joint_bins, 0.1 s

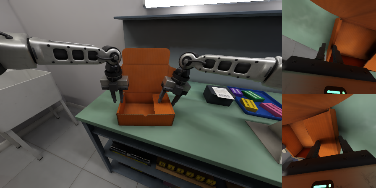R joints 102 38 -100 90 -71 76 -130, 492 -127 941, 1 26 -96, -2 -96 -26, 61. L joints 113 24 -113 84 -67 80 -127, 493 111 952, 0 0 -100, -1 -100 0, 24. Torso joints 348. Base. Head 0 34. Camera 128 0 1239, 82 0 -57, 0 -100 0

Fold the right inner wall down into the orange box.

129 120 123 125 123 134 133 114 128 128 128 128 128 128 128 55 128 128 128 128 128 128
